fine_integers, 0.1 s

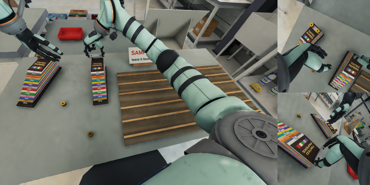R 633 -48 99, -1 1 -100, 23 97 1, 36, tips 12 6 104, 12 72 105, 5 38 53. L 608 89 147, -27 -68 -69, -41 -57 72, 30, tips 13 -18 104, 20 -60 106, 5 -61 105. Base. Head -26 46. Camera 175 -35 428, 46 -30 -84, -42 -90 9
63291,-4832,9860,-3692,-31094,-102,3560,1223,650,10445,1243,7166,10530,527,3774,5277,60838,8948,14737,22447,-6282,-1054,2992,1281,-1808,10432,1965,-6042,10558,526,-6078,10527,0,0,0,-4492,8010

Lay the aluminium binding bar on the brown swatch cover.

63324,-4883,9851,-3729,-31126,-125,2071,1315,2152,10343,1362,5745,10425,525,3778,5358,60854,8940,14728,22458,-6282,-1058,3011,1287,-1717,10472,1963,-6054,10561,525,-6089,10532,4,8,4,-4492,8012
